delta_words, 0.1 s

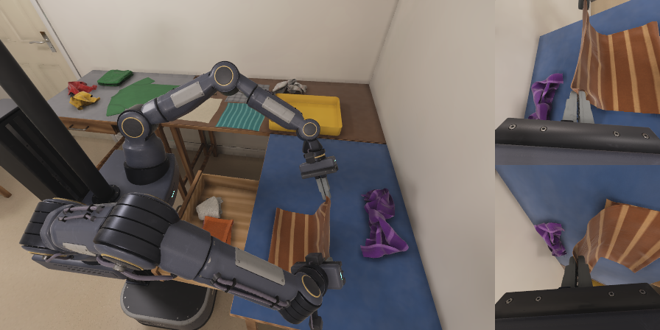R 186 645 247, 51 67 54, -85 49 19, 2. L 230 638 461, 26 71 -65, -85 49 20, 2. Base. Camera 1589, -3 72 69, 100 5 0

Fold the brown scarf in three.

R left 14 down 8 away 3 tipnear 1 tipright 1 close 2 L left 14 down 9 away 3 tipright 1 open 2
